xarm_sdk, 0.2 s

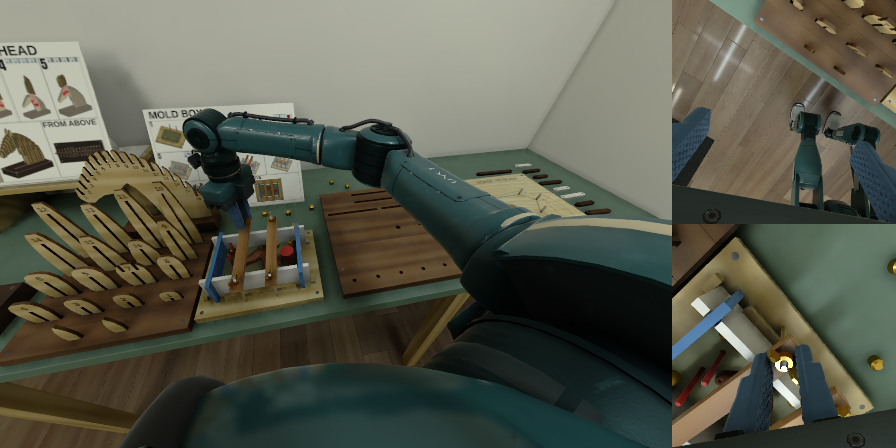R 556 -62 82, 0 0 -100, 69 -72 0, 20. L 438 325 298, 0 0 -100, 0 -100 0, 110. Base. Head -31 43. Camera 100 -43 440, 62 -38 -68, -52 -85 0
right.set_servo_cartesian([555.9, -62.2, 82.4, 179.8, 0.1, 43.7])
right.set_gripper_position(152)
left.set_servo_cartesian([438.0, 324.7, 297.9, -180.0, 0.0, 0.1])
left.set_gripper_position(850)
base.move(0.0, 0.0, 0.0)
head.move(-31.5, 43.0)

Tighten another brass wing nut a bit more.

right.set_servo_cartesian([555.4, -61.9, 82.2, 179.8, 0.2, 42.7])
right.set_gripper_position(290)
left.set_servo_cartesian([438.0, 324.7, 297.7, -180.0, 0.0, 0.1])
base.move(-0.1, 0.0, 0.0)
head.move(-31.4, 43.0)
